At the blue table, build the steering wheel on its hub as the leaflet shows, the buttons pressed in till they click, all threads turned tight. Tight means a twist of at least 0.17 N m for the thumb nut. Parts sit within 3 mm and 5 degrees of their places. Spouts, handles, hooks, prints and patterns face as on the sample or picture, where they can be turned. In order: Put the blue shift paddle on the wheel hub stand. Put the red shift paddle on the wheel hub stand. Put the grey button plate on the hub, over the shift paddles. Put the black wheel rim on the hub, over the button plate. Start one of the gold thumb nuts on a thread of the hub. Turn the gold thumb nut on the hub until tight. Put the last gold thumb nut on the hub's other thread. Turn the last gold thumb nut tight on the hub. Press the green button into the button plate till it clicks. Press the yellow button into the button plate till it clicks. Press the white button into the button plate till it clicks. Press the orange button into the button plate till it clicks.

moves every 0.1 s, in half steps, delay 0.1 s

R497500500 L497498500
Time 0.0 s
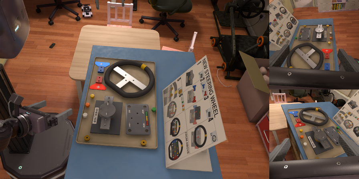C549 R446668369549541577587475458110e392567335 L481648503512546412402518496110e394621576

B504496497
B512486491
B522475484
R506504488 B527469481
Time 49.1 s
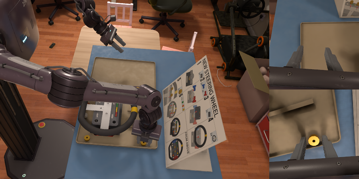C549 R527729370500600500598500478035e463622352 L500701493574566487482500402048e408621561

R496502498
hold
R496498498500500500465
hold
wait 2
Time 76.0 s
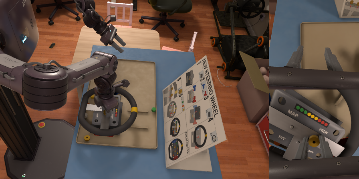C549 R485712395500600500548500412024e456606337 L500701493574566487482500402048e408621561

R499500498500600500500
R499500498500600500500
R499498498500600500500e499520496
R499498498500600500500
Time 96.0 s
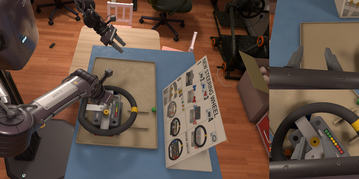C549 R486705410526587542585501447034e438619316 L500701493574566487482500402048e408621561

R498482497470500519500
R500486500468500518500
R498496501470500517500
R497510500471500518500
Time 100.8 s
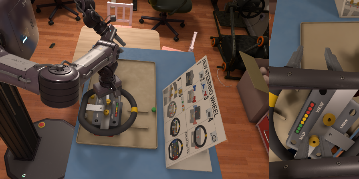C549 R486711409500600500413500452023e461613346 L500701493574566487482500402048e408621561

R499498498500606500500e502498506
R499498498501606502500e500504500
R499498498501606502500e500500500
R499498498501606502500
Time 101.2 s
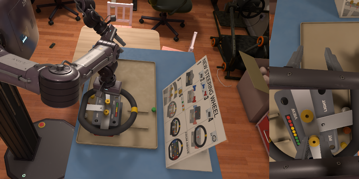C549 R486711409500600500402500519023e461614346 L500701493574566487482500402048e408621561

R499498498500606500500e501496502
R499498498500600500500e502494499
R499498498502576499500
R499498498502550499500
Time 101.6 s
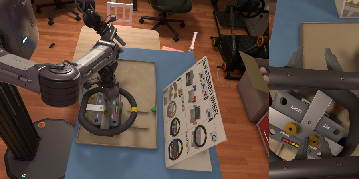C549 R486711409500600500453500588023e461613346 L500700493574566487483499402048e408621561

R499498498501524502500
hold
R499498498502500499500
hold
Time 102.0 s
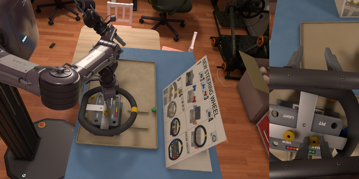C549 R486711409500600500474500597023e461615345 L500701493574566487482500402048e408621561

hold
R499498498502484499511
R499498498502464499500e501486504
R499498498500434500500
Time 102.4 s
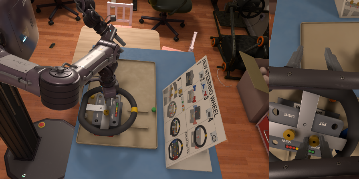C549 R486711409500600500470500595023e461615345 L500701493574566487482500402048e408621561

R499498498500408500500
R499498498503398500500e500474507
R496500498502396499500
R496498498502398499500
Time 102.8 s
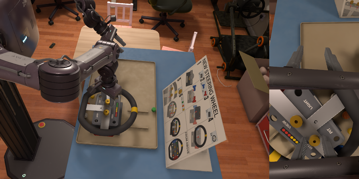C549 R486711409500600500415500553034e461610347 L500701493574566486482499402048e408621561

R496498498500398500500
R499498498499398498500e503474518
R497500500500398500500
R496500498500396500500
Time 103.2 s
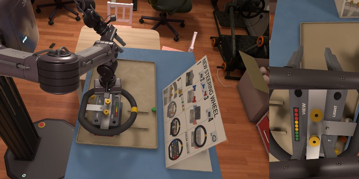C549 R486711409500600500401500488034e461605349 L500701493574566487482500402048e408621561

R498500497500396500500e500472517
R498498497502398499500
R499498498502398499500
R498498497499398498500
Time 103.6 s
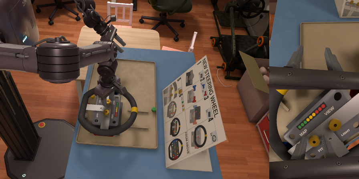C549 R485711409500600501446500416034e461599352 L500701493574566487482500402048e408621561

R499498498499398498500e500488510
R497498500500398500500
R499498498500398500500e501500502
R498500497502396499500e501508494
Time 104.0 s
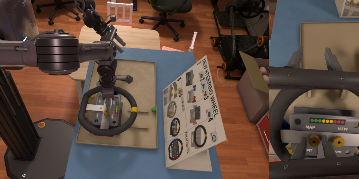C549 R486710409500600500521500402034e460595355 L500701493574566486482499402048e408621561

R496500498500398500500e502504499
R496498498500398500500e501502502
R499498498500396500500e501500504
R499500498500396500500e502506499
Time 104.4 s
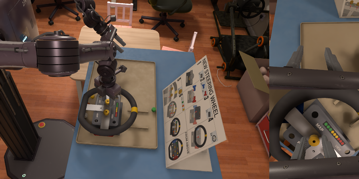C549 R485711409500600500584500446034e461596354 L500701493574566487482500402048e408621561

R499498498500402500466
R498500497500426500500e501498504
R496500498502454499500e501512494
R497500500502492499500
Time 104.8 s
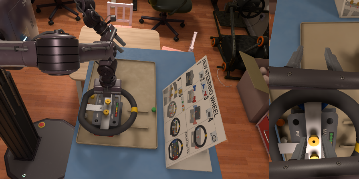C549 R486711409500600500600500506034e460595355 L500701493574566486482500402048e408621561

R499498498500528500500
R499498498500564500500
R499498498500592500500
R499498498500602500500
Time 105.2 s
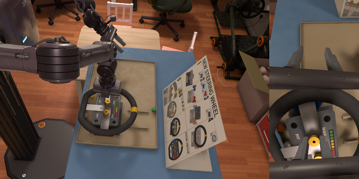C549 R486711409500600500597500476024e461599352 L500701493574566486482500402048e408621561

R499498498500604500500
R499498498501604502500
R499498498501604502500
R499498498501604502500e501518494
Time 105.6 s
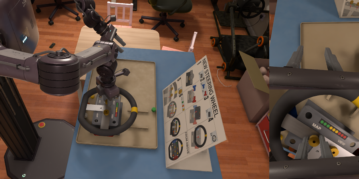C549 R485711409501600500551500414024e461606349 L500701493574566486482500402048e408621561

R499498498501602502500
R499498498501604502500e500516493
R499498498501604502500
R499498498501604502500
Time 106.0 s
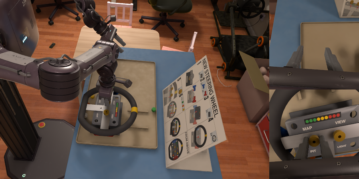C549 R485711409500600500475500403024e461610347 L500701493574566487482500402048e408621561

R499498498503604500500
R499498498503604500500e498512494
R499498498503604500500e500490500
R499498498502604499500e500492500
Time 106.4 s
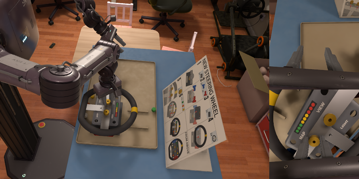C549 R486711409500600500414500449024e461614346 L500701493574566487482500402048e408621561

R499498498502604499500
R498498497502604499500e499500498
R498498497502604499500
R498498497502604499500e500496500
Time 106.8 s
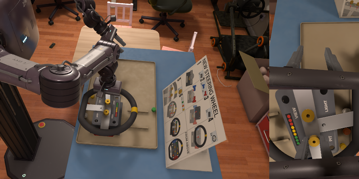C549 R486711409500600500403500525024e461614346 L500701493574566486482499402048e408621561

R498498497502604499500e500492500
R498498497500602500500
R498498497500598500500
R498498497502576499500
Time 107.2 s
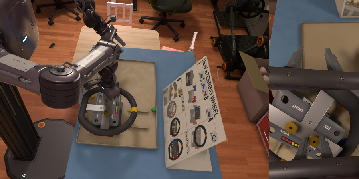C549 R486711409500600500449500586024e461614346 L500701493574566487482500402048e408621561

R498498497500550500500
R498498497500526500500e501500502
hold
hold
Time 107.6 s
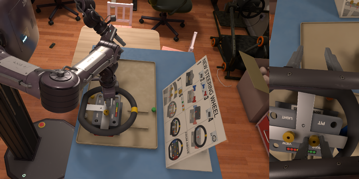C549 R486711409500600500479500598024e460617345 L500701493574566487482500402048e408621561

hold
R498498497500482500510
R498498497500462500500
R498498497500434500500
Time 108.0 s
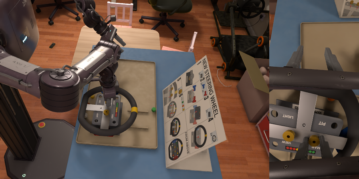C549 R486711409500600500471500596024e460616345 L500701493574566487482499402048e408621561

R498498497502408499500e502478506
R498498497502396499500
R497498500500394500500
R496498501499396498500e503472515
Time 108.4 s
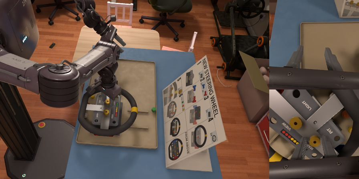C549 R486711409500600501417500556034e460613345 L500701493574566487482500402048e408621561

R497498500499396498500
R497498500500396500500
R499498498500396500500
R499500496502396499500e500474514
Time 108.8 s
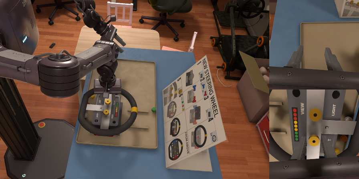C549 R486711410500600500402500481034e461607348 L500701493574566486482499402048e408621561

R496500498500396500500
R497498500500398500500
R497498500500396500500e500474517
R498498497502396499500
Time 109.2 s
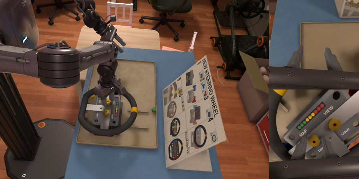C549 R486711409500600500444500417034e461602351 L500701493574566487482500402048e408621561

R498498497502396499500
R499498498500396500500
R499500498500396500500e501490512
R499498498502398499500e502506499
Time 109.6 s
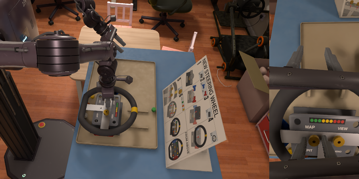C549 R486711409500600500520500402034e461596355 L500701493574566487482500402048e408621561

R498500497502398499500
R498500497500396500500e501502502
R497498500499396498500e501504502
R497498500502396499500e502506499
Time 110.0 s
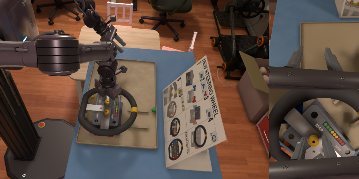C549 R486711409500600500583500445034e461596355 L500701493574566487482500402048e408621561

R498498497500402500466
R498500497500424500500e502506499
R497500500500452500500
R498500497500492500500
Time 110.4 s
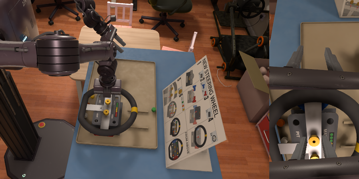C549 R485711409500600500600500506034e461596355 L500701493574566487482500402048e408621561

R499498498500528500500
R498500497500564500500
R499500498502592499500
R499500498500602500500
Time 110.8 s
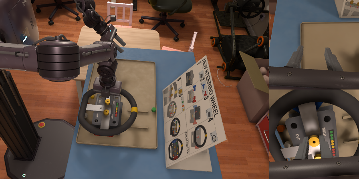C549 R486711409500600500597500476023e461598353 L500701493574566486482499402048e408621561

R499498498500604500500
R498498497500604500500
R498498497500604500500
R498498497500604500500
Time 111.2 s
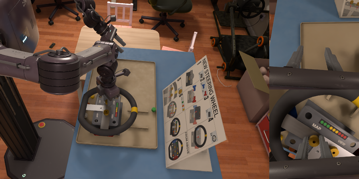C549 R486711409500600500551500414023e461605349 L500701493574566486482499402048e408621561

R499498498500604500500e502514499
R499498498500604500500
R499498498500602500500e500518497
R499498498500604500500
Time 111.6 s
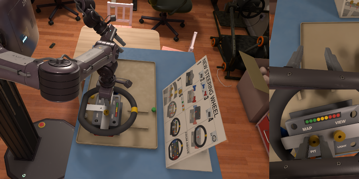C549 R486711409500600500485500401023e461610347 L500701493574566487482500402048e408621561

R499498498500604500500
R499498498500604500500e500514497
R499498498500604500500e501506502
R499498498500604500500e502496506
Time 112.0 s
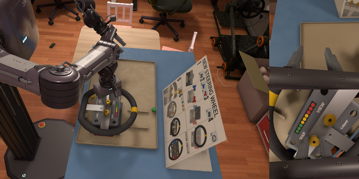C549 R486711409500600500414500450023e461614346 L500701493574566486482500402048e408621561

R499498498500604500500e501496502
R499498498501604502500e501494502
R499498498501604502500e501494502
R499498498500604500500
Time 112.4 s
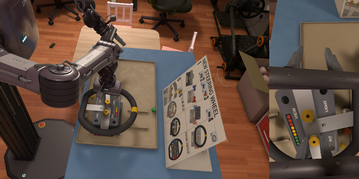C549 R486711409500600500403500526023e461613346 L500700493574566487482500402048e408621561

R499498498500604500500e500502497
R499498498500604500500e500500497
R499498498500598500500
R499498498502576499500
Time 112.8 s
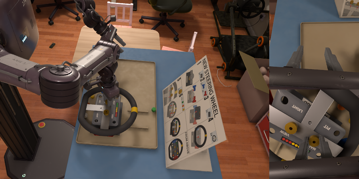C549 R486711409500600500450500586023e461614346 L500701493574566487482500402048e408621561

R499498498502550499500e499506496
R499498498502524499500
hold
hold
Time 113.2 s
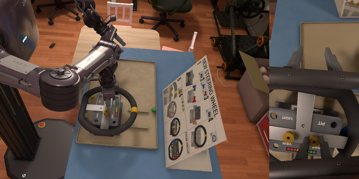C549 R486711409500600500480500598023e461616345 L500701493574566487482500402048e408621561

R499498498500484500512
R499498498500462500500
R499498498502434499500
R499498498502410499500e501480504
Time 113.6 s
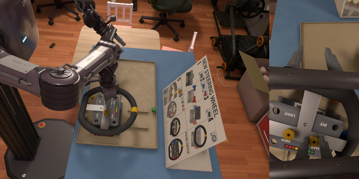C549 R486711409500600500461500592023e461616345 L500701493574566487482500402048e408621561

R496498498500398500500
R496498498500396500500e503474515
R496498498500396500500
R497498500500396500500
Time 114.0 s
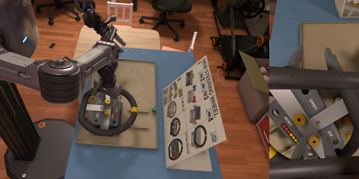C549 R486711409500600500408500539035e461611347 L500701493574566486482499402048e408621561

R497500500500396500500e502476513
R498500497502396499500
R498498497502396499500
R498498497500396500500e501472519
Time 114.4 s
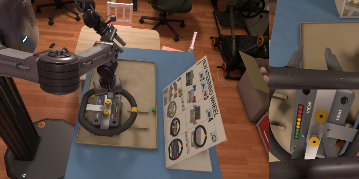C549 R486711409500600501407500462035e461605349 L500701493574566487482500402048e408621561

R499500498499396498500
R497498500499396498500
R496498498500396500500e498472518
R498498497500396500500
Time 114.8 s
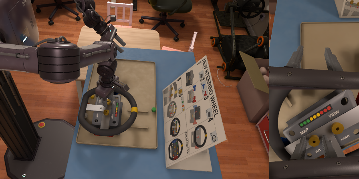C549 R485711410500600500462500408035e461599353 L500701493574566487482500402048e408621561

R499498498502396499500e499492506
R499498498502396499500
R498500497500398500500e501502502
R497500500500396500500e503512498
